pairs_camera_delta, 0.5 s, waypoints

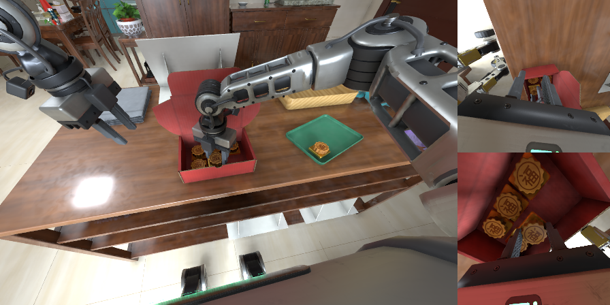R -39 15 490, 0 64 77, 90 34 -28, 48. L -241 -47 355, 15 54 83, 16 -84 51, 34. Base. Head -12 50. Camera 439, 0 -64 -77

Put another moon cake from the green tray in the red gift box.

R: position x=+2 y=+15 z=+19 rotation rx=+0.1 ry=-0.1 rz=+0.0 grip=-6 | L: position x=+0 y=+0 z=+0 | base forward=+0 left=+0 turn_left=+0.0 | head pan=+0.1 tilt=+0.0
